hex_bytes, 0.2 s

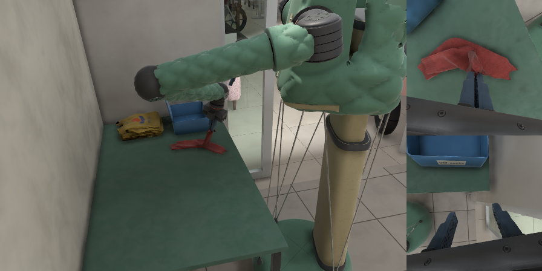R 95 700 1812, -37 92 11, -34 -24 91, 60. L -14 806 1452, -22 97 13, 80 26 -55, 3. Base. Camera 923, -3 50 86, 100 7 0

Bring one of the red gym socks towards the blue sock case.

8008008008008008007367EF8AE87C7EA80D80EFFF800800800
